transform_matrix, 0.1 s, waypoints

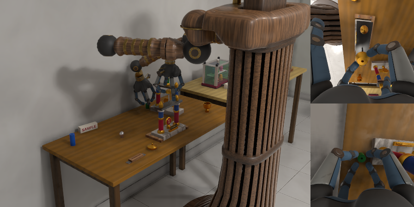R 820 -214 774, -9 -28 -96, -84 53 -8, 40, tips 0 -30 179, 30 0 179, 0 30 179, -30 0 179. L 445 -1 981, 1 1 -100, 64 77 1, 39, tips 0 31 162, 132 0 168, 0 -28 162, -138 0 164. Base. Camera -878 1619 1713, 62 -70 -36, -75 -66 -1
right matrix: -0.529 -0.844 -0.085 0.820 -0.801 0.530 -0.278 -0.214 0.280 -0.079 -0.957 0.774; gripper: 0.040; thumb: 0.000 -0.030 0.179; index: 0.030 0.000 0.179; middle: 0.000 0.030 0.179; ring: -0.030 0.000 0.179
left matrix: -0.769 0.639 0.013 0.445 0.640 0.769 0.007 -0.001 -0.005 0.014 -1.000 0.981; gripper: 0.039; thumb: 0.000 0.031 0.162; index: 0.132 0.000 0.168; middle: 0.000 -0.028 0.162; ring: -0.138 0.000 0.164
base: 0.000 0.000 0.000

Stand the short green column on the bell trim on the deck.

right matrix: -0.537 -0.840 -0.082 0.821 -0.798 0.537 -0.273 -0.214 0.273 -0.081 -0.959 0.759; middle: 0.000 0.030 0.178; ring: -0.029 0.000 0.178
left matrix: -0.769 0.640 0.012 0.446 0.640 0.769 0.010 -0.001 -0.003 0.015 -1.000 0.975; gripper: 0.036; thumb: 0.000 0.029 0.161; middle: 0.000 -0.027 0.162; ring: -0.138 0.000 0.165
